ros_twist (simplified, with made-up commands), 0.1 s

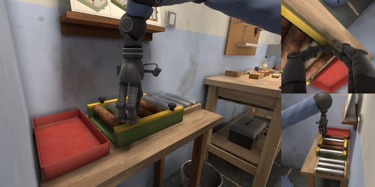R 648 112 103, 0 0 -100, -29 96 0, 39, tips 0 -32 176, 15 29 178, -15 30 178. Base. Camera 391 475 298, 51 -82 -27, -84 -53 2

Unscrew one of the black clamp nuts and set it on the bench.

twist: {linear: {x: 0.000, y: 0.000, z: 0.000}, angular: {x: -0.03, y: -0.02, z: -1.86}}
gripper: {position: 0.038}
thumb: {thumb_x: 0.000, thumb_y: 0.000, thumb_z: 0.000}
index: {index_x: 0.000, index_y: 0.000, index_z: 0.000}
middle: {middle_x: 0.000, middle_y: 0.000, middle_z: 0.000}
cmd_vel: {linear: {x: 0.000, y: 0.000}, angular: {z: 0.00}}
